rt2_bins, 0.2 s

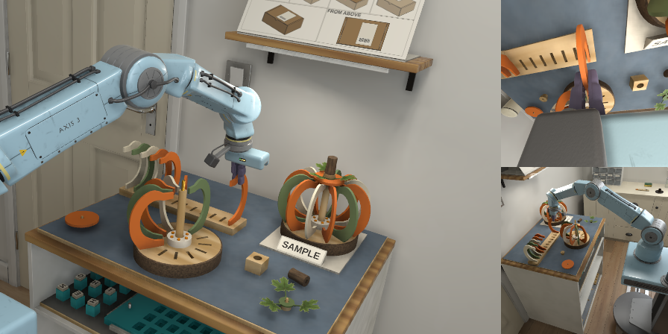R 762 -134 156, 17 0 -99, 1 -100 0, 5. Base. Camera -264 -664 610, 85 41 -34, 47 -87 12

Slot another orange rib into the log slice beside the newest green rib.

0 127 128 135 128 128 128 255 128 128 128
